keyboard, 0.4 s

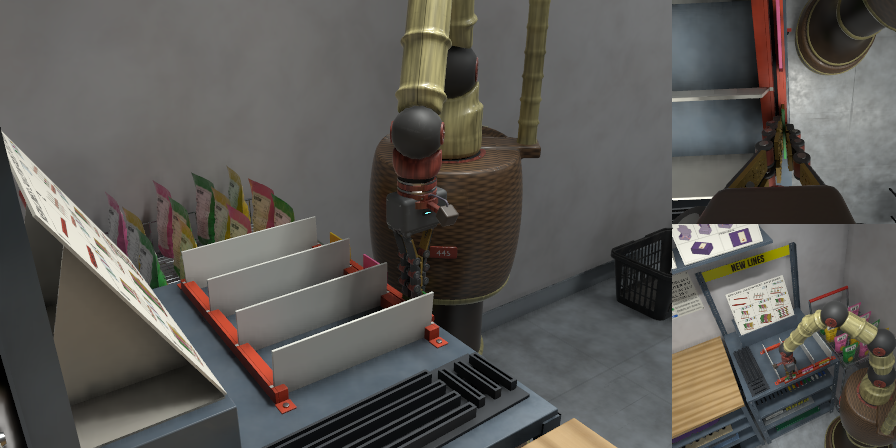R 121 546 959, 1 100 0, 85 -1 52, 3. Base. Camera 600, -1 40 92, 100 3 0

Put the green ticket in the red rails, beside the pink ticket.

> s1 z11
